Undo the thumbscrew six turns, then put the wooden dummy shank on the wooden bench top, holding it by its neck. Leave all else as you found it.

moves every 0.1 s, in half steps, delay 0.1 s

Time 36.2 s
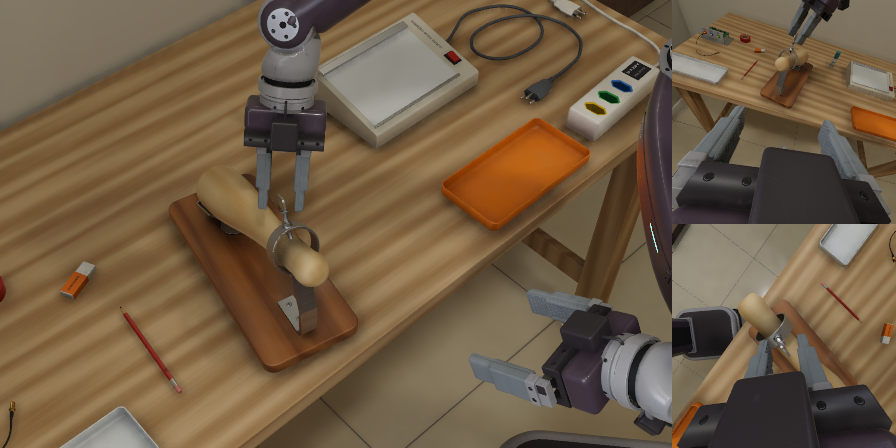C549 R481714444492592462401497513034e546626471 L540700388432544559565497576094e577607348

R502498501490606456500
R502498501490606456500
R504498501488608454500
R504498501488608454500
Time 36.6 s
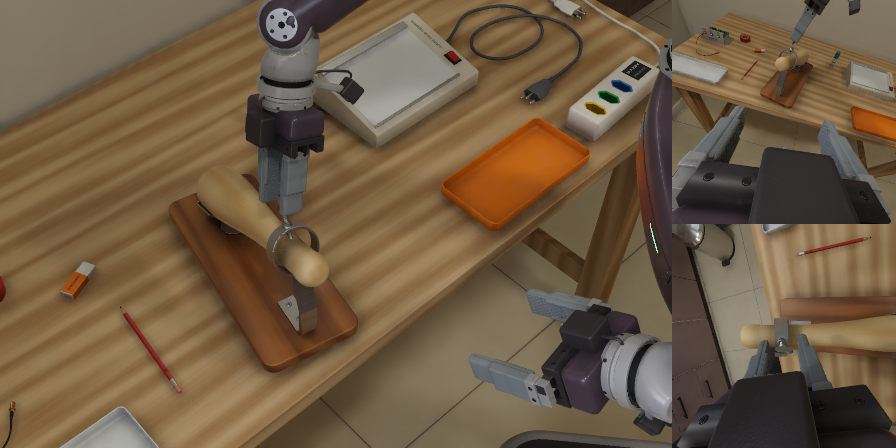C549 R481714444492592461446529579034e545626471 L540700388432544559565497576094e577607348

R502498501490606456500
R502498501491606454500
R502498501490606456500
R503498503490606456500
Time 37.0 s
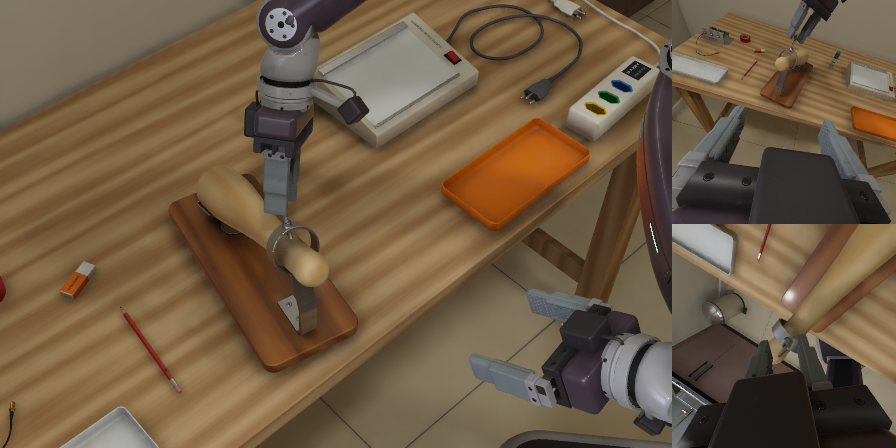C549 R481714444492592461532539586034e545625471 L540700388432544559565497576094e577607348

R503498503488608454500
R502498501492582465475
R503498500497538485500
hold
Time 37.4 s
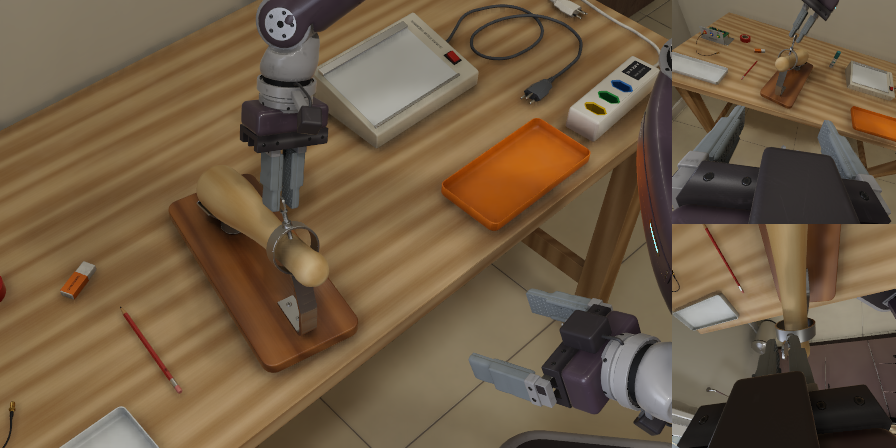C549 R481714444492592461587525542008e544624471 L540700388432544559565497576094e577607348

hold
R502498501501474511500
R502498501506432528500
R502498501510402542500
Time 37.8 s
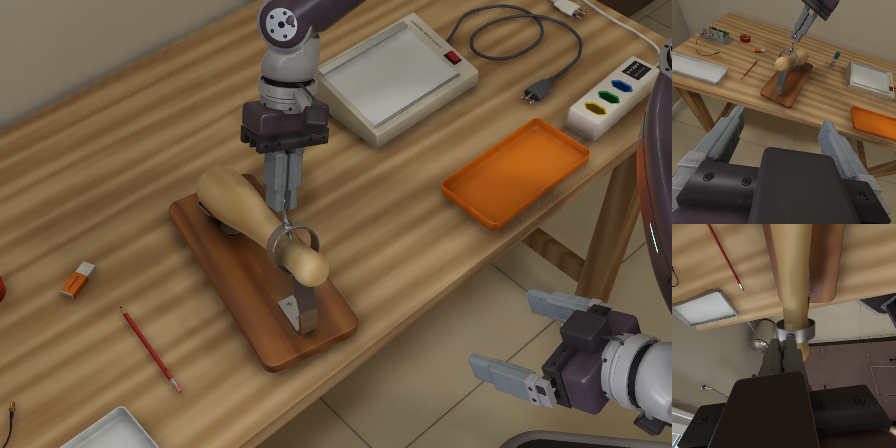C549 R481714444492592461579530554008e544624471 L540700388432544559565497576094e577607348

R502498501509394546500
R502498501509394546500
R502498501509392546500
R503498503510392544500
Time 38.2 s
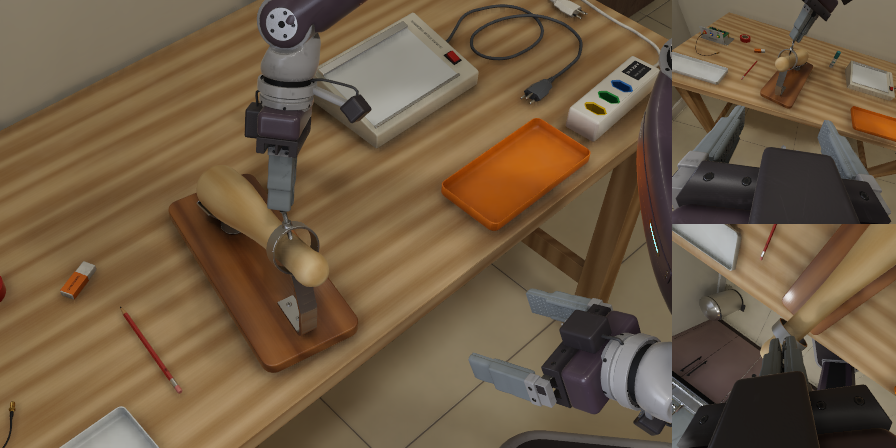C549 R481714444492592461503540592008e545625471 L540700388432544559565497576094e577607348

R503498503512394546500
R503498503511394547500
R502498501509392546500
R502498501510392544500
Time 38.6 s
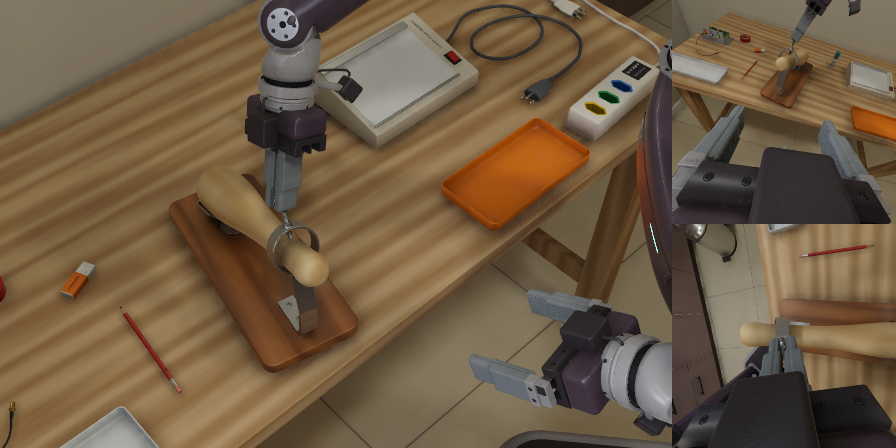C549 R481714444492592461424520562008e545626471 L540700388432544559565497576094e577607348

R500498503512394546500
R500498503511394547500
R500498503509394546500
R500496503508418535526
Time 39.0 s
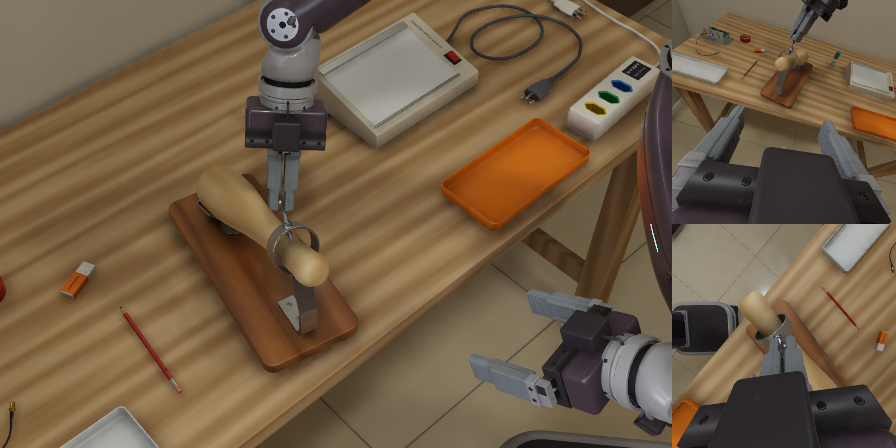C549 R481714444492592461402485485008e546627471 L541700388432544559565497576094e577607348

R502498501505460517500
hold
hold
R504496501498526490500
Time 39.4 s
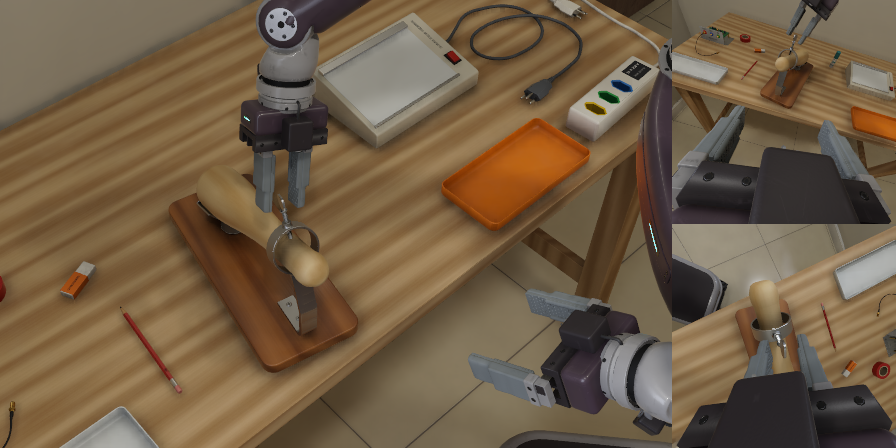C549 R481714444492592461412475459034e546627471 L540700388432544559565497576094e577607348

R503498503493570471500
R502498501490598458500
R502500501490606456500
R502498501490608456500
